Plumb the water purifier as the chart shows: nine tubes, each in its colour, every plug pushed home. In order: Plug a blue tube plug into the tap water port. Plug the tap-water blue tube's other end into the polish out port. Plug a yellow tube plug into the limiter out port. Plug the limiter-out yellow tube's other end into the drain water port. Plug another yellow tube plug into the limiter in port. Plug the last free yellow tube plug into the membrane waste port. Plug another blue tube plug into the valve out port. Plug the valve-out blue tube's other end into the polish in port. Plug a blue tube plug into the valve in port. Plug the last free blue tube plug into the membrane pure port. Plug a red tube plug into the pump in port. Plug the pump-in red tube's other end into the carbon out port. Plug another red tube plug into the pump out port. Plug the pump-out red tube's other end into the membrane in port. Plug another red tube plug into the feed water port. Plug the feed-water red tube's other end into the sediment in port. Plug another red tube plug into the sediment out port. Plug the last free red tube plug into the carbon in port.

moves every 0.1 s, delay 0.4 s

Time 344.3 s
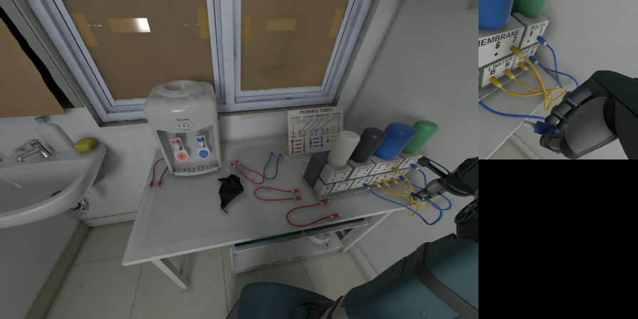C541 R660612334491598519595503531008t515532625i522556626m504554626e568535263

R542512526511505493500
R536519530507502495500
R530524532504499497500
R523525532502498498500
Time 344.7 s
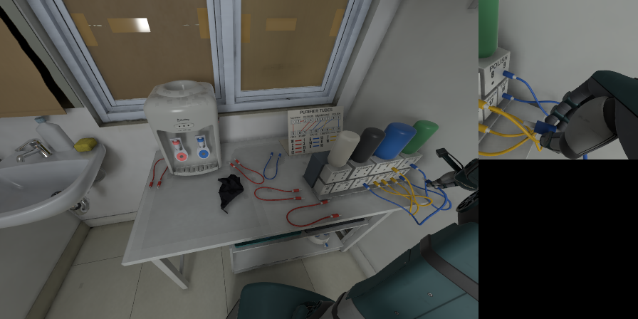C541 R680610344503590542599492510008t515532625i522556626m504554626e578539269

R517523531501497498500
R510520527500497499500
R505518524500497499500
R501514518
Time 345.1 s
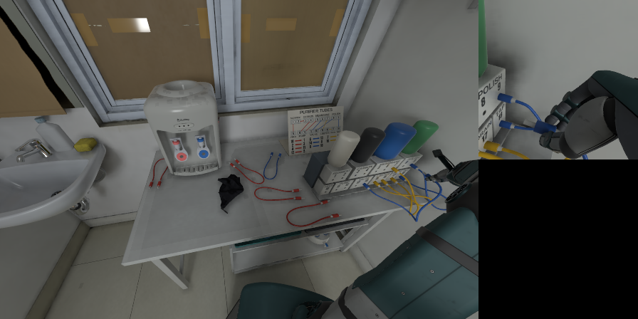C541 R694618357508586550599487507008t516532625i522556626m504554625e591549278

R500509513500498499500
R500504507
R500502503
hold
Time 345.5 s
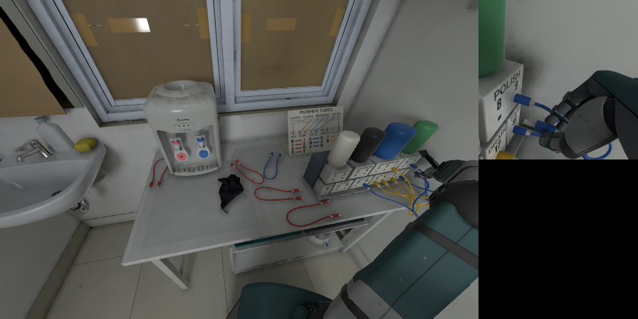C541 R698626368507586551598486510008t516532625i521556626m504554625e599558286

hold
hold
R499500503
R499500506499499501500
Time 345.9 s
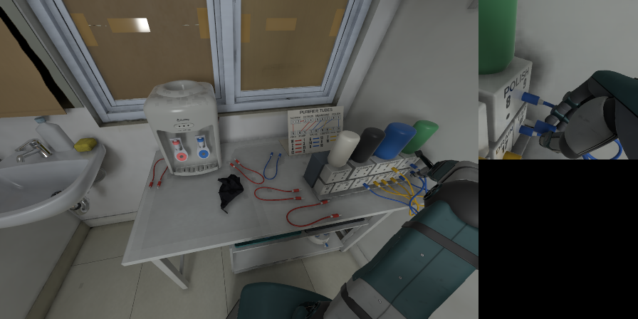C541 R699628371507586551598485512008t516532625i521556626m504553625e600560288

R499500508
R499500507499499501500
R499500507499498501500
R499500507
R499500506499499500500
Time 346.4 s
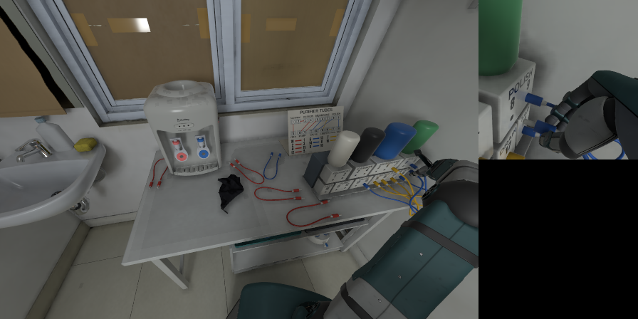C541 R698628372506586550598486513008t516532625i521556626m504553625e600561288

R499500505
R499500505500499500500
R499500505
hold
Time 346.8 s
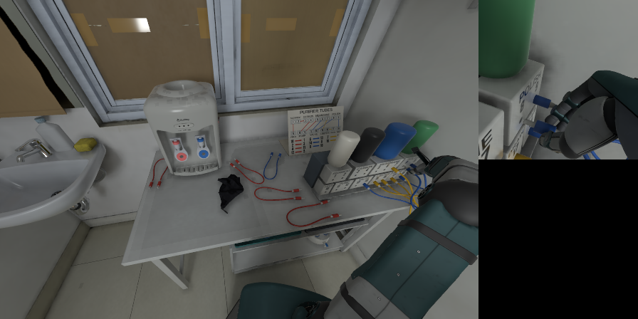C541 R698628375504587549598487514008t516532625i521556626m504553625e601563290

hold
hold
R499500501t502525491i498483493m500491496
R498500503t502527489i498481492
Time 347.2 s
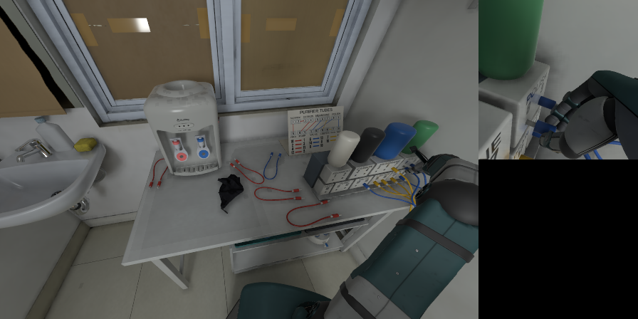C541 R698628377503587549598488516008t516532625i521556626m504553625e601564291

R497500506500499500500t502528489m500491495
R497501508m501491495
R497501509500499500500
R498501508500499500500t503528489i503480492
R498501510
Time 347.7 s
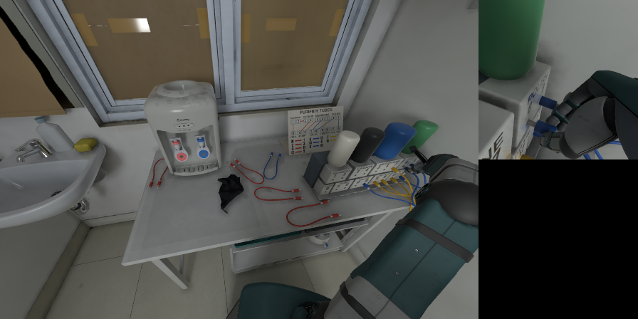C541 R697628378503587549598488516007t516532625i519556626m504553625e601564291

R498501510500499500500
R497501509
R497501506500499500500
hold
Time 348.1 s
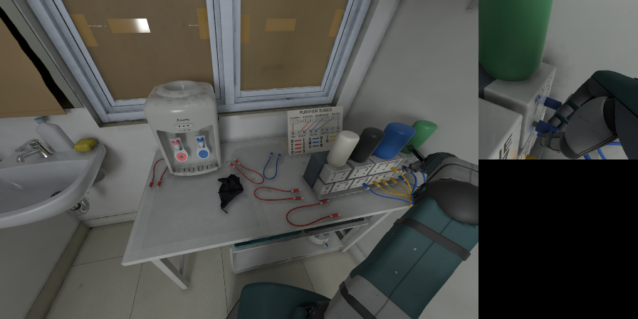C541 R696628380502587549598488517007t515533625i517556626m503553625e601565293

hold
R499502501500500500500
R500502498
R500502497500501500500
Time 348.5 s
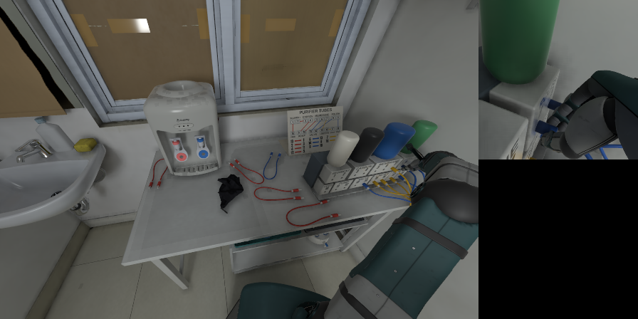C541 R696628381502587549598488518007t514533625i518556626m503553625e601565294

R500501499
R500501499
hold
R501501499m501490495
Rt501520493i501486494m501496497
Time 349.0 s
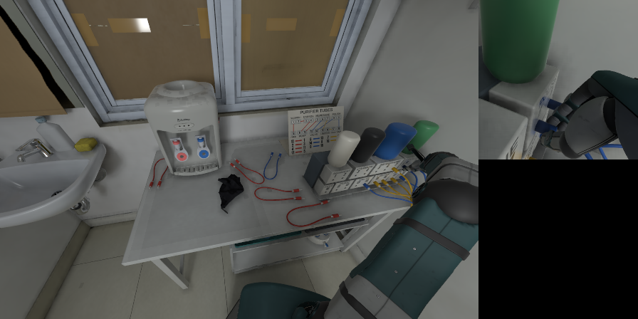C541 R696628380503587549598487517007t515533625i518557626m504553625e601565292

R501500498t500505497i501501498m500507499
R500494497t499494500i501512500m500513500
R499486494t499492500i502511499m500514500
R498476488500501500500t499492501i502509500
